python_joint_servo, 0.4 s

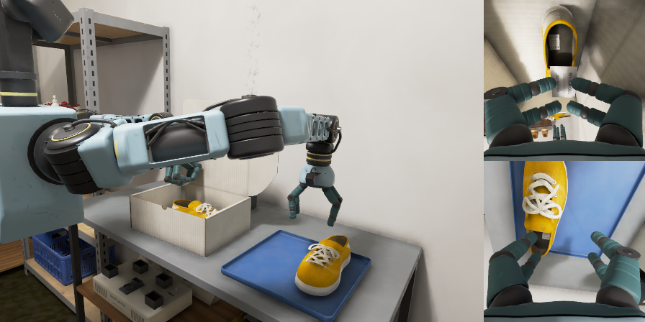R joints 114 54 -121 69 107 -85 -96, 545 -418 132, -1 1 -100, -27 96 1, 77, tips 19 -46 131, 19 46 131, -19 47 131, -19 -47 131. L joints 87 33 -84 100 88 -69 -106, 501 7 129, 17 -40 -90, 98 16 12, 18, tips 19 16 110, 19 -18 110, -19 -11 108, -19 11 108. Torso joints 607. Base. Camera -147 -751 426, 75 62 -21, 64 -76 3
right.servo_j([1.983, 0.951, -2.104, 1.200, 1.871, -1.484, -1.672])
right.gripper.move(0.077)
right.move_thumb(0.019, -0.046, 0.131)
right.move_index(0.019, 0.046, 0.131)
right.move_middle(-0.019, 0.047, 0.131)
right.move_ring(-0.019, -0.047, 0.131)
left.servo_j([1.513, 0.581, -1.461, 1.749, 1.534, -1.209, -1.843])
left.gripper.move(0.018)
left.move_thumb(0.019, 0.016, 0.110)
left.move_index(0.019, -0.018, 0.110)
left.move_middle(-0.019, -0.011, 0.108)
left.move_ring(-0.019, 0.011, 0.108)
torso.move(0.607)
base.move(0.000, 0.000, 0.000)

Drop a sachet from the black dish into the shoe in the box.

right.servo_j([1.912, 0.871, -2.135, 0.910, 1.928, -1.474, -1.698])
right.move_thumb(0.019, -0.047, 0.131)
right.move_index(0.019, 0.047, 0.131)
right.move_middle(-0.019, 0.046, 0.131)
left.servo_j([1.513, 0.581, -1.461, 1.750, 1.535, -1.209, -1.843])
left.gripper.move(0.003)
left.move_thumb(0.019, 0.013, 0.108)
left.move_index(0.019, -0.013, 0.107)
left.move_middle(-0.019, -0.011, 0.107)
left.move_ring(-0.019, 0.011, 0.107)
